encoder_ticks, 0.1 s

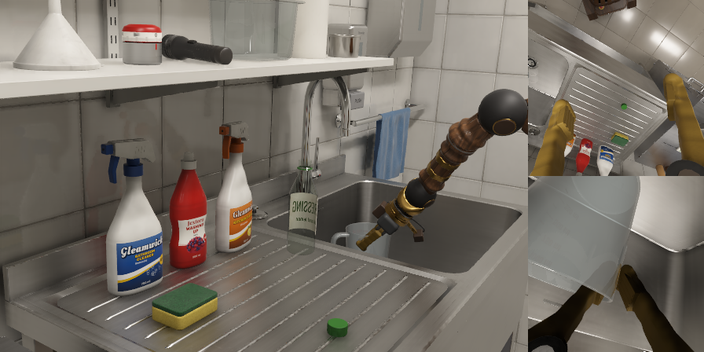R joints 104 12 -39 86 141 -23 -116, 511 -607 823, 47 -44 -76, 57 81 -12, 2. L joints 152 -15 34 37 -5 -111 34, 434 -8 1336, 0 0 -100, 0 100 0, 100. Torso joints 387. Camera 1030 750 1357, -18 -95 -25, -98 17 3
3237,2187,1610,3024,3655,1791,724,2,3776,1881,2435,2470,1986,788,2440,100,387

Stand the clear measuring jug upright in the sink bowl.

3129,2193,1625,2948,3731,1787,714,0,3778,1883,2435,2476,1986,791,2440,100,388
